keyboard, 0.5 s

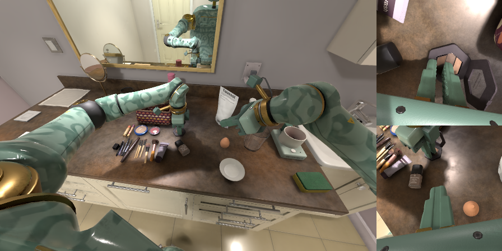R 120 295 318, -54 69 48, 66 0 75, 0. L -40 449 429, 1 100 0, -1 0 100, 10. Camera 471, 0 69 72, 100 0 0

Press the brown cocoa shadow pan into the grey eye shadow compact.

L> f5 x2
